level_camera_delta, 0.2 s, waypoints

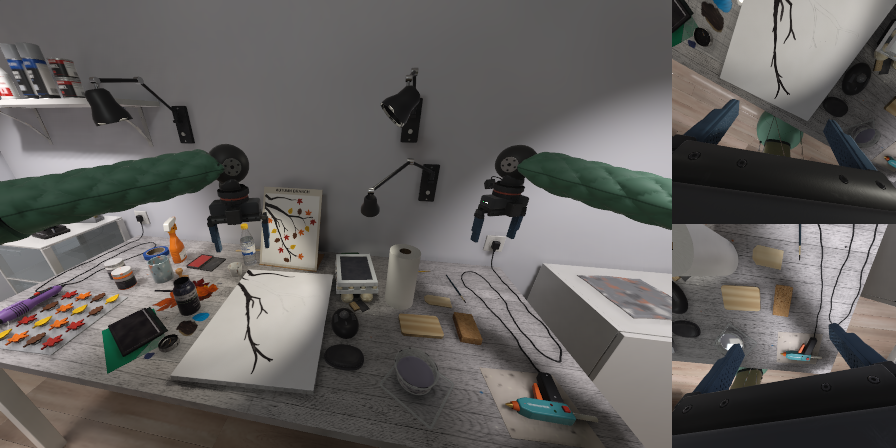R 459 312 609, 0 100 0, 98 0 18, 110. L -244 303 540, 0 100 0, 98 0 18, 110. Base. Head -10 24. Camera 1435, 0 41 91, 100 0 0

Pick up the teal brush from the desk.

R501500500500500500500 L500500500500500500500 B516501502
